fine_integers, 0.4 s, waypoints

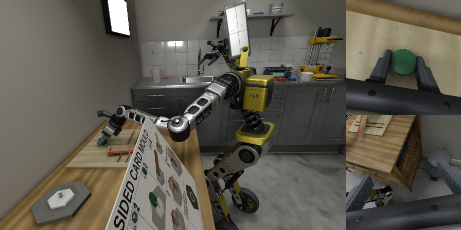R 356 -175 1162, 31 73 -61, 90 -43 -5, 110. L 509 609 848, 56 37 -74, 56 -83 0, 40. Base. Camera -273 1006 1276, 58 -73 -36, -79 -61 -3
35603,-17539,116161,-20721,-12718,-9841,11000,50891,60943,84764,-26334,-8050,-10133,3984,0,0,0

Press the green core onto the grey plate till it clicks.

35579,-17535,116175,-20721,-12718,-9841,11000,50629,61253,87764,-26276,-8158,-10110,2985,-2,1,1
